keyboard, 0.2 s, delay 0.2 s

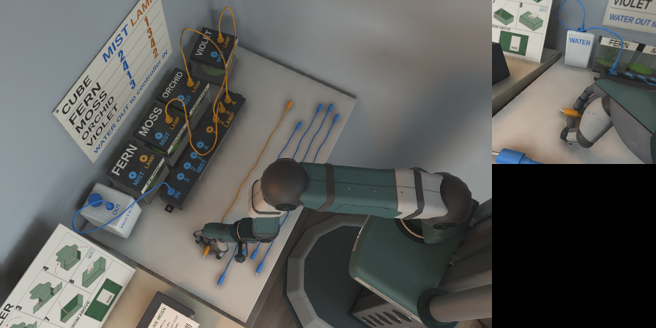R -95 1364 260, -33 85 -42, -81 -2 59, 12, tips 18 28 106, 17 66 108, 6 43 74. Base. Camera 1361, 1 93 37, 100 -2 0

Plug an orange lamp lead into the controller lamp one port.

-
